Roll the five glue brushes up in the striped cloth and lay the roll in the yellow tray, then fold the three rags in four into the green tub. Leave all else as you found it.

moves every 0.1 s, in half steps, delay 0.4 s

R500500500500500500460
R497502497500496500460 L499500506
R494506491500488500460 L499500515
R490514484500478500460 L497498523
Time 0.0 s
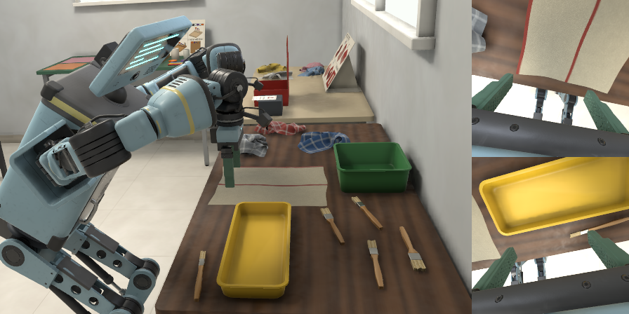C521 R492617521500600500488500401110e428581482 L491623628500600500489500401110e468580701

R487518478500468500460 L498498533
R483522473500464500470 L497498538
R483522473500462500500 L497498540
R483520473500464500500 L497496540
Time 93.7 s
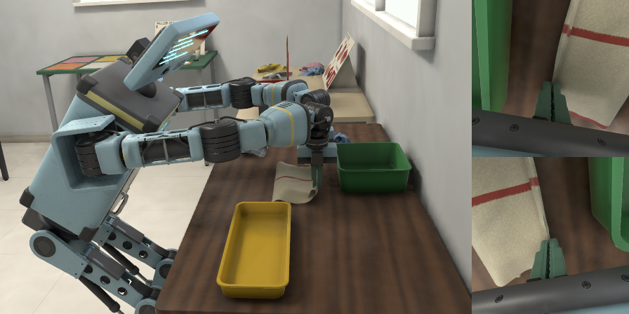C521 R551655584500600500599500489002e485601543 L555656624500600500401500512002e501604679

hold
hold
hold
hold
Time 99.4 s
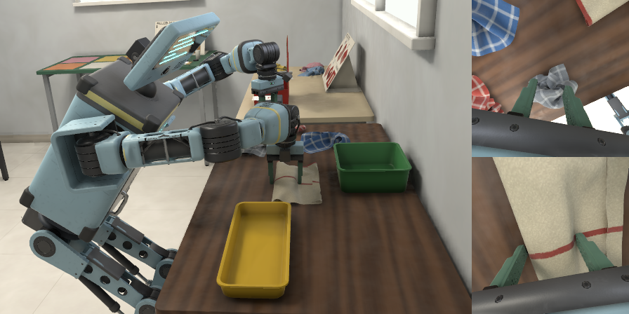C521 R530661606499600500599501488076e485602544 L522624676500600500422500438040e478591736

hold
R500500500500500500496
hold
R500500500500500500496
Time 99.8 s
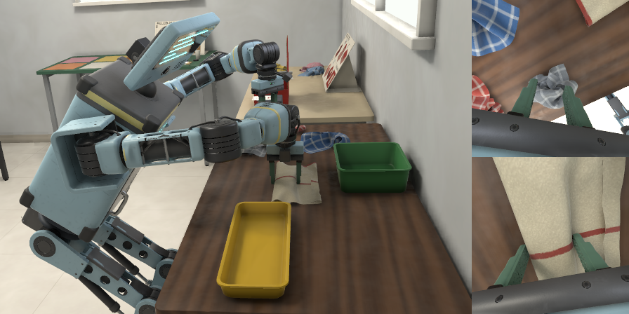C521 R530661606499600500599501488068e485602544 L522624676500600500422500438040e478591736

hold
R500500500500500500496
hold
R500500500500500500496
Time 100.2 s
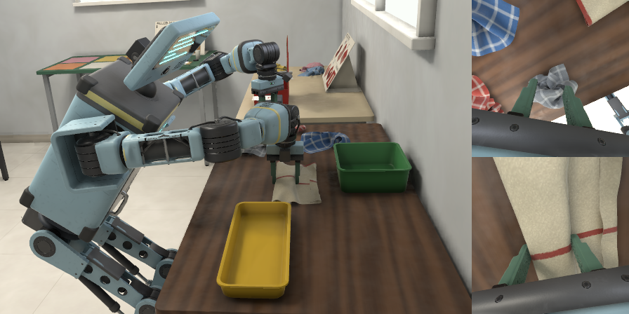C521 R530661606499600500599501488060e485602544 L522624676500600500422500438040e478591736

hold
R500500500500502500496
hold
R500504500500500500496
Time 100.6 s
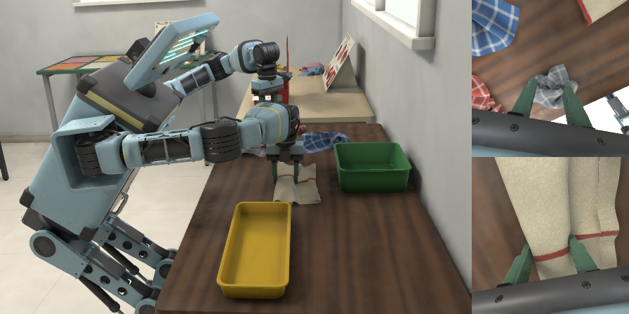C521 R530661606499600500599501488052e485602544 L522624676500600500422500438040e478591736

hold
hold
hold
R500504500500500500496
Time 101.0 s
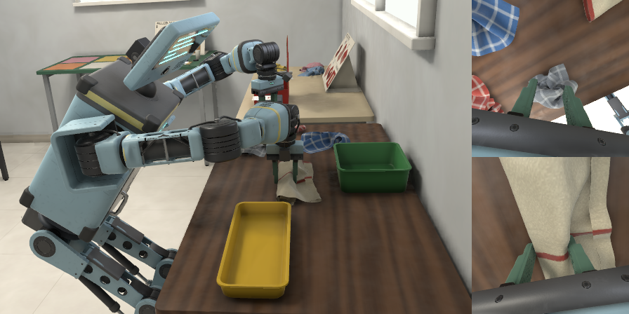C521 R530660607499600500599501488047e485602544 L522624676500600500422500438040e478591736

hold
hold
hold
hold
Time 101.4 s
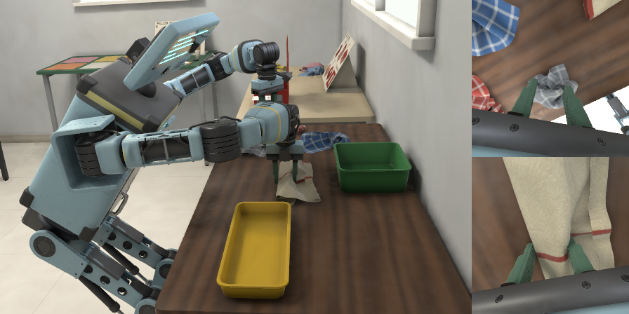C521 R530660607499600500599501488046e485602544 L522624676500600500422500438040e478591736

hold
hold
hold
hold
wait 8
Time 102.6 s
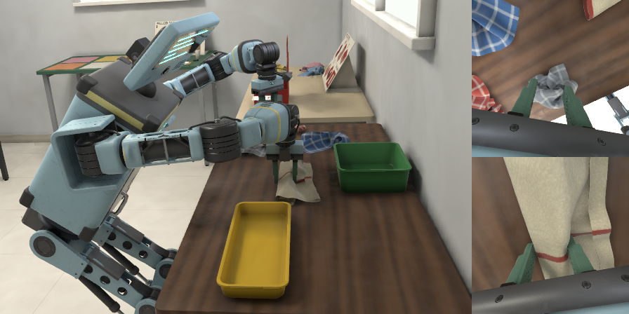C521 R530660607499600500599501488045e485602544 L522624676500600500422500438040e478591736

hold
hold
hold
hold
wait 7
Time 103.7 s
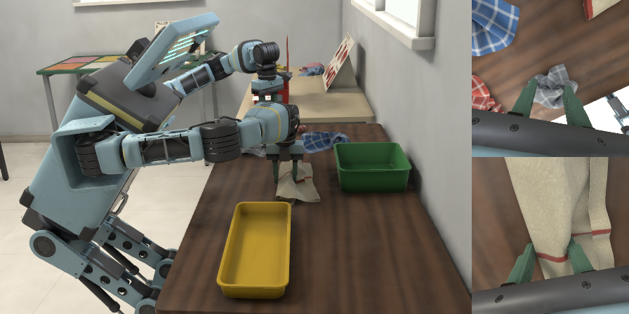C521 R530660607499600500599501488045e485602544 L522624676500600500422500438040e478591736

hold
hold
hold
hold
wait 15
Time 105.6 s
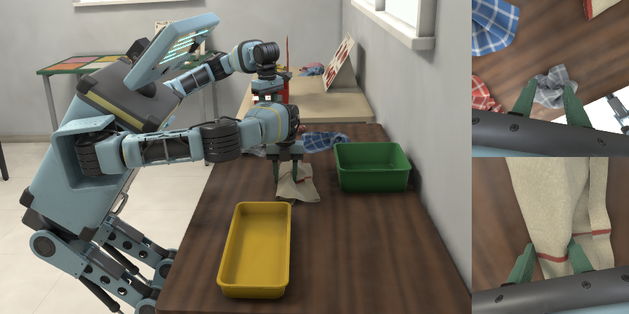C521 R530660607499600500599501488045e485602544 L522624676500600500422500438040e478591736

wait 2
R502502500500500500505
R501500498
R500494500
R500486500
R500482500500500498500
R500480500
R500478500
R500478500
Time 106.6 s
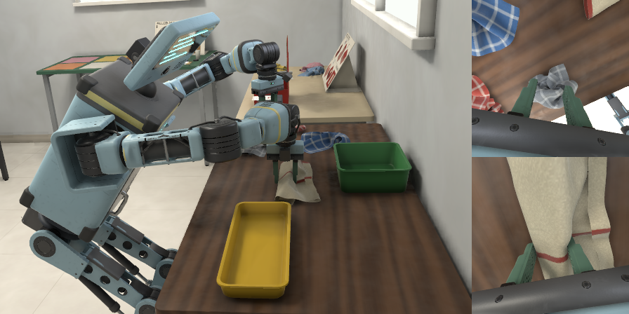C521 R530660606499600500599501488045e485601544 L522624676500600500422500438040e478591736

R500480500498500500495
R500484500
R500492500500500500495
hold
